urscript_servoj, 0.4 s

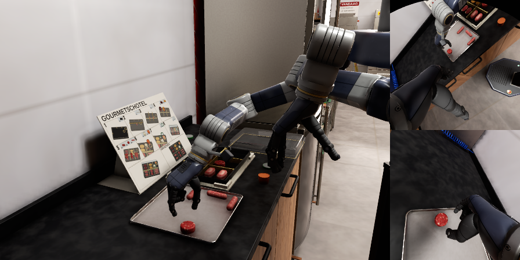R joints 20 66 -85 82 43 -61 41, 560 9 62, -1 0 -100, 90 43 -1, 29, tips 15 16 124, 15 78 125, 6 43 74, -10 40 66, -21 39 59. L joints -61 98 58 125 -100 -114 -100, 304 186 272, -30 22 -93, -76 53 37, 96, tips 15 12 123, 21 -106 124, 4 -106 125, -13 -107 122, -28 -104 102. Torso joints 669. Base. Camera 567 792 549, -5 -95 -31, -100 6 -3
servoj([0.3492, 1.1594, -1.4881, 1.4249, 0.7540, -1.0721, 0.7097]) # right
rq_move(177) # right
set_thumb([0.015, 0.016, 0.124]) # right
set_index([0.015, 0.078, 0.125]) # right
set_middle([0.006, 0.043, 0.074]) # right
set_ring([-0.010, 0.040, 0.066]) # right
set_little([-0.021, 0.039, 0.059]) # right
servoj([-1.0690, 1.7026, 1.0088, 2.1824, -1.7452, -1.9883, -1.7423]) # left
rq_move(0) # left
set_thumb([0.015, 0.012, 0.123]) # left
set_index([0.021, -0.106, 0.124]) # left
set_middle([0.004, -0.106, 0.125]) # left
set_ring([-0.013, -0.107, 0.122]) # left
set_little([-0.028, -0.104, 0.102]) # left
set_torso([0.669])
set_base([0.000, 0.000, 0.0000])

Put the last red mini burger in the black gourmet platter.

servoj([0.3111, 1.0985, -1.5151, 1.4011, 0.6614, -1.0434, 0.7711]) # right
set_thumb([0.015, 0.017, 0.124]) # right
set_index([0.015, 0.077, 0.125]) # right
set_middle([0.006, 0.044, 0.073]) # right
set_base([0.000, 0.000, 0.0001])
